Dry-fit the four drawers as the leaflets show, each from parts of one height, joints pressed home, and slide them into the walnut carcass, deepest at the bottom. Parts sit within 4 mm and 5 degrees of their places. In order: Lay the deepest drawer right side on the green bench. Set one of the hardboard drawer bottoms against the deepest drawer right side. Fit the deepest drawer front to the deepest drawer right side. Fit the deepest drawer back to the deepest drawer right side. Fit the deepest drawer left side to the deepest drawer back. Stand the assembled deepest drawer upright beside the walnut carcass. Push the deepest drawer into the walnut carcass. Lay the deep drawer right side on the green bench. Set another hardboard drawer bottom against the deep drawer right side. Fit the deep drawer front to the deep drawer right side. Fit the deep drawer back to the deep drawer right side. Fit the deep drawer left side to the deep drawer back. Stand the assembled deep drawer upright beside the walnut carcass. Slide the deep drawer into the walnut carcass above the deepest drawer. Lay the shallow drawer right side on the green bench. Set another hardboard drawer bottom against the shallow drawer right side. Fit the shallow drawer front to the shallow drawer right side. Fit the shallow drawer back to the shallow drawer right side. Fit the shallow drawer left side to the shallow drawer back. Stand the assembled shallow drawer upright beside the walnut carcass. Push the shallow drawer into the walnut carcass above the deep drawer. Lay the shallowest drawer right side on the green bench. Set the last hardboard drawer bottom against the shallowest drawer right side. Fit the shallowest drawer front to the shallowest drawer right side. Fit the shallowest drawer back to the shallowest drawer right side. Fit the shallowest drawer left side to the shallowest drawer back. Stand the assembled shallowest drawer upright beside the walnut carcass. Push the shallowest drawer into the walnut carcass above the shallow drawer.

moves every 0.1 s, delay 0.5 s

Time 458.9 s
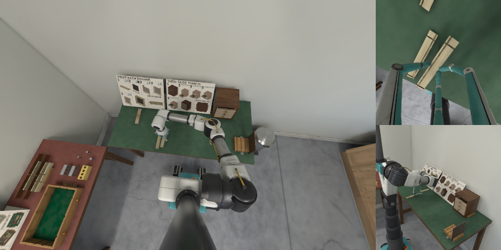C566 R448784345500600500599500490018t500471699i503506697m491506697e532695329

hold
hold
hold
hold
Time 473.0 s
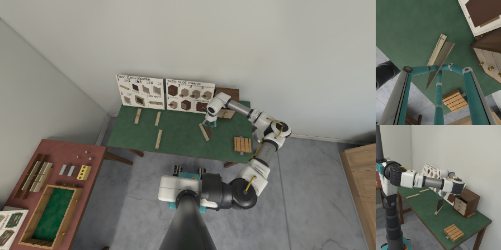C567 R539757360501600499595499533000t500494698i505504698m498504698e612670314

hold
hold
R495500497
R491501495501499499500
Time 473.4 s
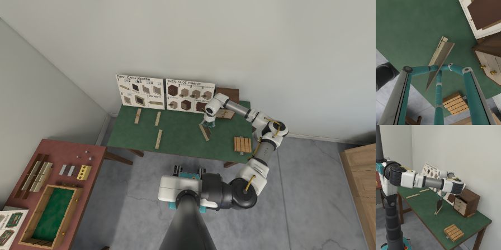C567 R538758361501600500594500533000t500494698i505504698m498504698e612670314

R488501494
R488502494501499499500
R491503495
R494504496
hold
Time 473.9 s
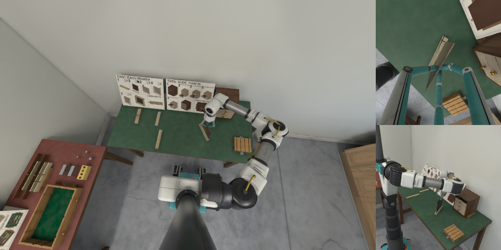C567 R537758360501600500594499534000t500494698i505504698m498504698e611670314

R498501498500499500500
R498500499
hold
hold
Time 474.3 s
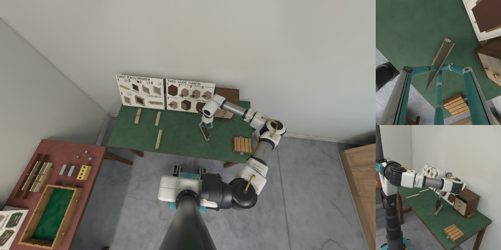C567 R534759359502600501594498535000t500494698i505504698m498504698e609671316

hold
hold
R499499499
R499500499
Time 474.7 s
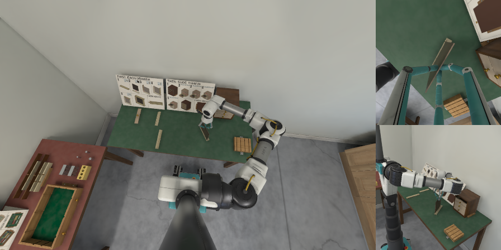C567 R534760359501600501594498535000t500494698i505504698m498504698e609671316

hold
R499501499
R499501500
R499502499e500498500
R499502499
R499502499
R499503499
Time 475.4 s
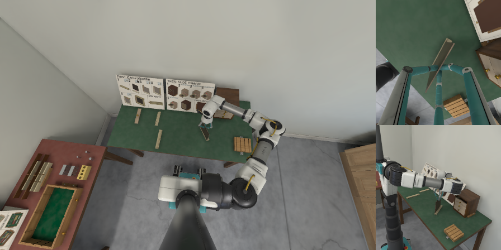C567 R534760359501600501594498535000t500494698i505504698m498504698e609672316

R499503499
R499504499
R499505499
R500506499
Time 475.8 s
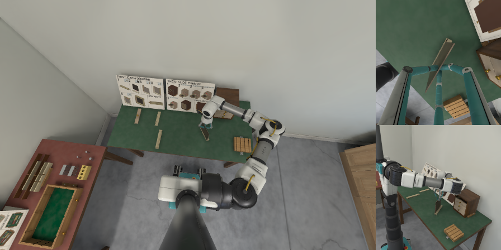C567 R534762359501600501594498535000t500494698i505504698m498504698e609671316

R500507499
R500508499
R500509499
R500509499
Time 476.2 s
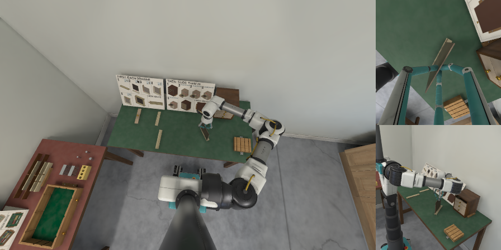C566 R534762359501600501594498535000t500494698i505504698m498504698e609672316

R500509499
R500499499t500528487m532478480
hold
hold
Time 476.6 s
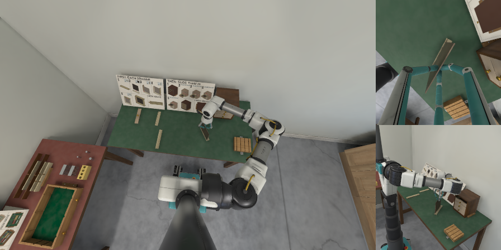C566 R534763360501600501594499535000t500495698i505504698m498504698e609672317

hold
hold
hold
Rt500517493i479487490m520486489
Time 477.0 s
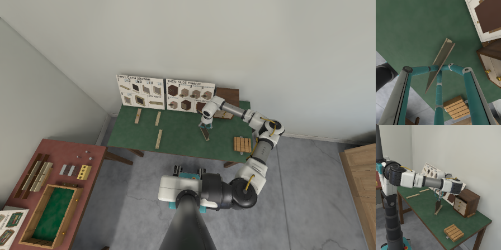C566 R534763359501600501594499535000t500495698i505504698m498504698e609672316

Rt500503499i496498499m504498499
Rt500499500i501500500m499500500
Rt500499500i501500500m499500500
Rt500499499i501500499m499500499
Rt500498499i501501499m498501499
Rt500492500i506503500m491504500
Rt500485502i512506501m483507501
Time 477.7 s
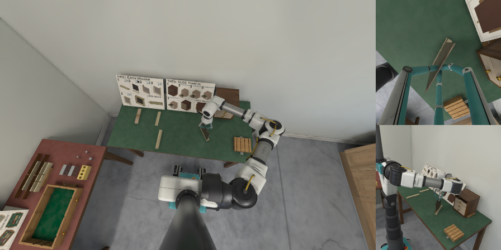C567 R534762359501600501594499535002t500493698i506505699m497506699e609672316

Rt500482502i516508501m482508501
Rt500483501i516508501m484507501
Rt500490500
R499499499
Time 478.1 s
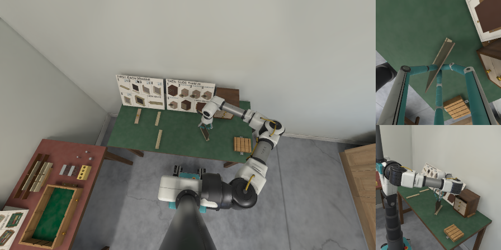C567 R534763359501600500594498535010t500488698i509507698m493507698e609672316

hold
hold
R499495499
R499486499
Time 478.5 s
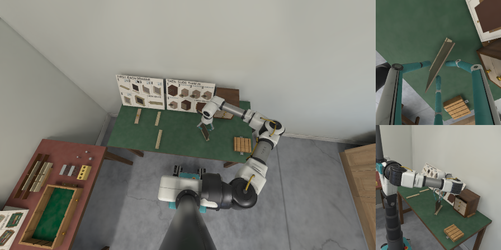C567 R534763359501600501594498535053t500466699i528516699m472516700e609672316

R496474501500501499500
R489465506500503499500
R478464515500506500500
R465473527500510500500
R455487536500513500500
R449502541500515500500
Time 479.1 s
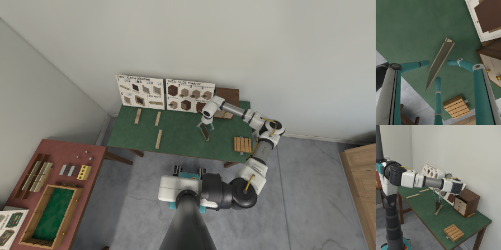C567 R534760359501600501594498535055t500466699i529517700m471517700e609670316

R449516541500515501500
R452528538501514501500
R456537535501513501500
R461545532502512500500
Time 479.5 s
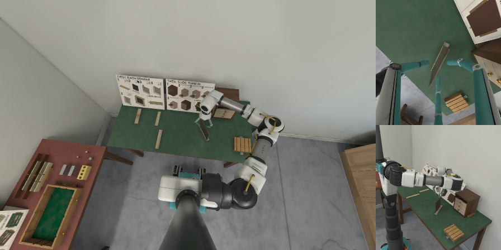C566 R527750365502600500596498528055t500466699i529517700m471517700e599667323

R464550530502511500500
R467554527502510500500
R470552524501509500500
R475545520501507500500
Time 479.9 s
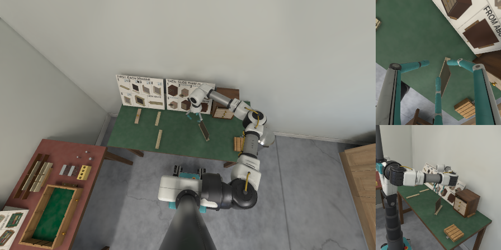C567 R510756379501600499599499511055t500466699i529517700m471517700e581672331

R482533514502505500500
R490519507
hold
hold
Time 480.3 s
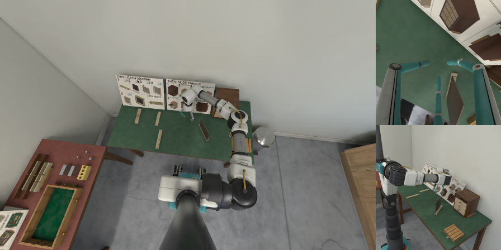C567 R499773389501600499600499498055t500466699i529517700m471517700e562682333

hold
hold
R499499499500500500500 B500504500
B500511500
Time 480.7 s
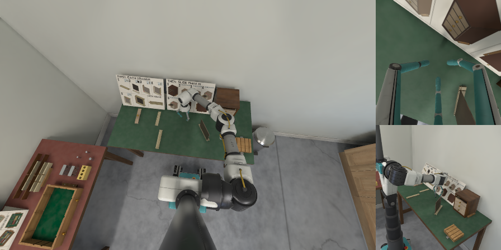C567 R493783394501600500600499492055t500466699i529517700m471517700e553686332

B500521500
B500531500
B500540500
B500547500
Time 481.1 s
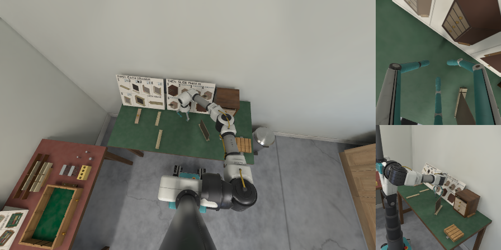C567 R493784394501600500600499492055t500466699i529517700m471517700e553686333

B501553500
B501558500
B500563500
B500566500
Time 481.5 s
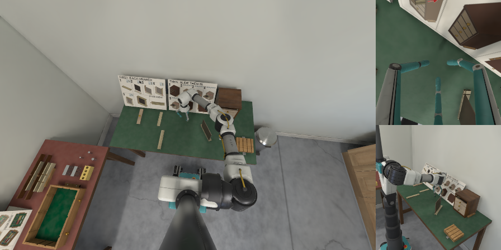C567 R489784394500600500600500492055t500466699i529517700m471517700e544686333

B500569501
B500570501
B500569500
B501567500
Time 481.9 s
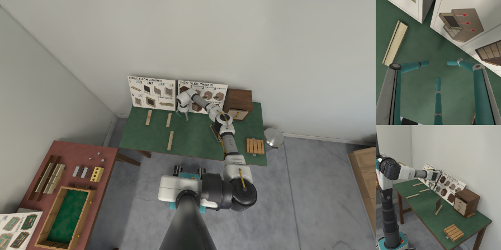C567 R491784394501600500600499492055t500466699i529517700m471517700e546686333

B501564500
B501560500
B500554501
B500547501
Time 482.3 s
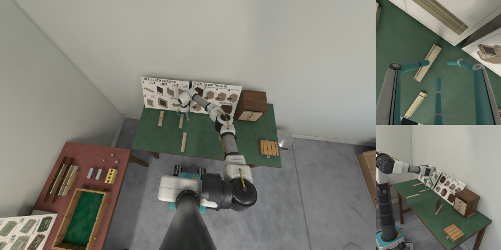C567 R492784394501600500600499492055t500466699i529517700m471517700e548686333

B500539500
B500531500
B500522500
B500513500
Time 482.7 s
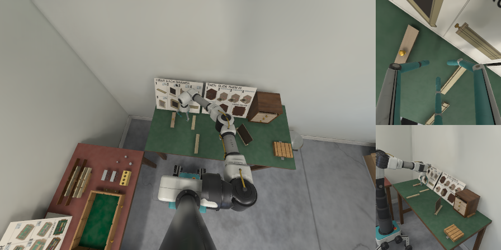C567 R494784394501600500600499492055t500466699i529517700m471517700e552686333

hold
hold
hold
hold
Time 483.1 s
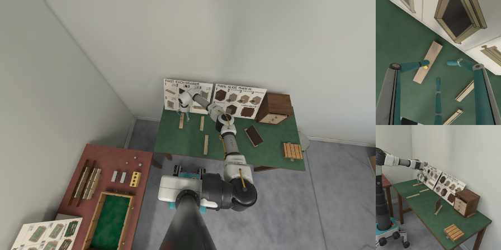C567 R495784394501600500600499492055t500466699i529517700m471517700e556686332

hold
hold
hold
hold
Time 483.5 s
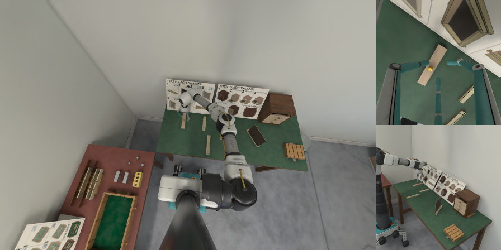C567 R495784394501600500600499492055t500466699i529517700m471517700e556686332

hold
hold
R496507500
R493515502500500501500
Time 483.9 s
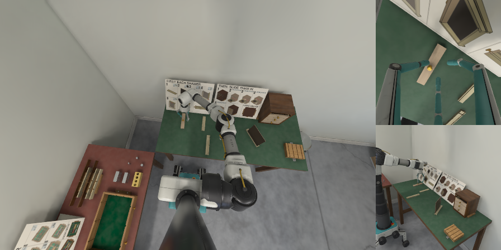C567 R493784394501600500600499492055t500466699i529517700m471517700e553686333

R493521501
R495520501
R497518500
R499515499
R499510499
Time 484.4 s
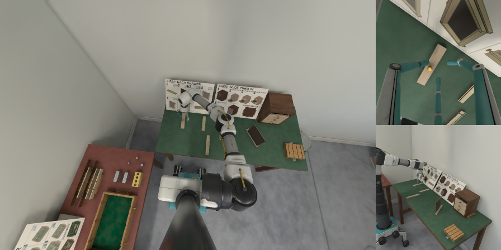C567 R493785394501600500600499492055t500466699i529517700m471517700e551687332

hold
hold
hold
hold
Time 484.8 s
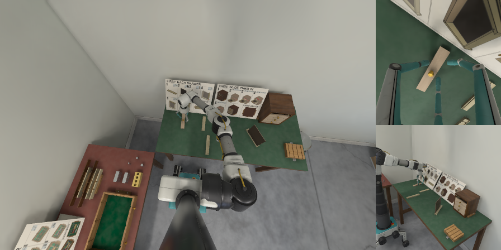C567 R491792395500600500600500492055t500466699i529517700m471517700e547691331

hold
hold
hold
R499498499
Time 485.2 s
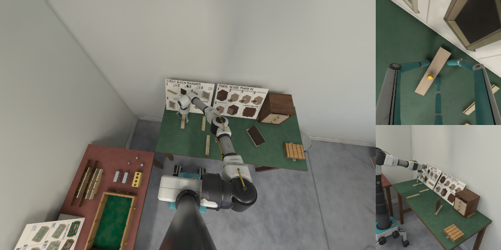C567 R491794395500600500600500492055t500466699i529517700m471517700e546691331

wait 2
Rt500505500i496497500m505497500
hold
Rt500505500i496498500m505497500
Rt500505500i495498500m505497500
Rt500500501m505497500
Rt500499500i496497500m501500500
Ri496497500
Ri496497500
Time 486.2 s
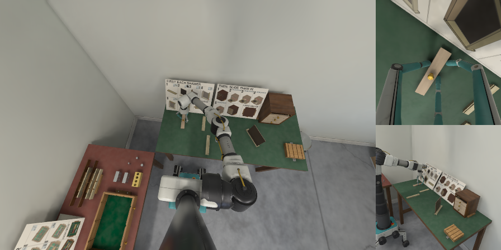C567 R491794395500600500600500492045t500470699i525514700m475514700e547691331

Ri495496500
Ri495496500
Ri499498499m502499499
Rt500509498i492494497m511493497
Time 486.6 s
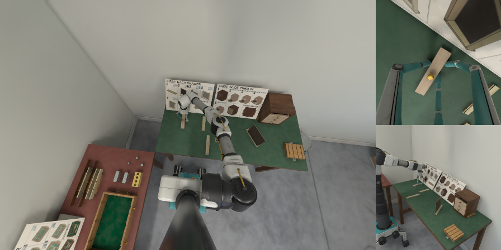C567 R491794395500600500600500492041t500470700i521513700m478513700e546691331

Rt500517495i483489492m519488493
Rt500522494i477485490m522486492
R499494499t500522494i484485493m514487494
R499486499t500521494i495484496m504487497
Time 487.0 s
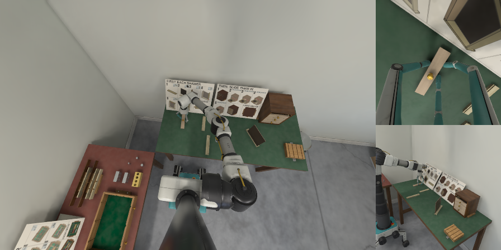C567 R491794395500600500600500492039t500469700i517511700m478513700e546691331

R499477499t500520494i499483497m502486497
R499471498i499482497m502485497
R499473499i500481497m502485497
R500482499
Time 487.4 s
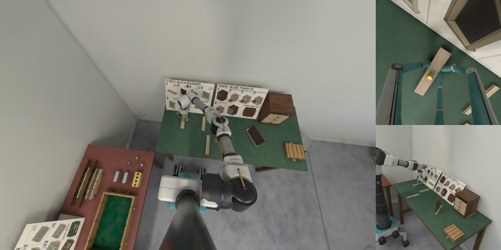C567 R491794395500600500600500492022t500471699i504510696m493510696e547691331

Ri501482497m500486497
Rt500523494i502482497m498486498
R499498499
hold
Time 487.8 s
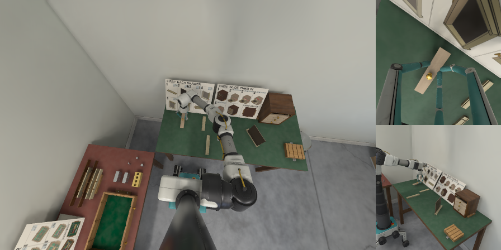C567 R491786395500600500600500492022t500469699i505508696m493508696e550687332

Ri502483498m497485498
B500496500
B500487500
B500477499
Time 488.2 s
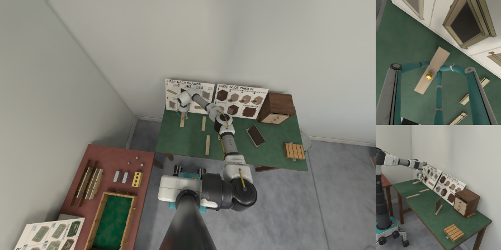C567 R491784395500600500600500492022t500468699i505507696m492507696e551686332

B499467499
B499458498
B499451498
B499445498
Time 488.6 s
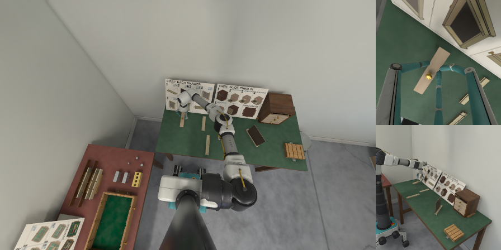C567 R493784394500600500600500492022t500468699i505507697m491507696e554686332

B499440498
B499436498
B498433498
B498431497
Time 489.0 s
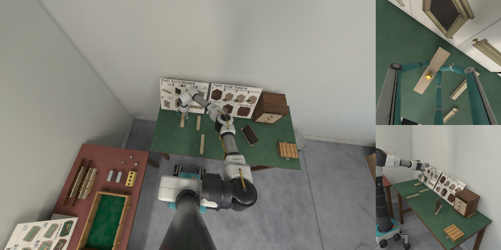C567 R494784394500600500600500492022t500468699i505507697m491507697e556686332

B498430497
Rt500525493i503483497 B499431497
B499433498
B499437498
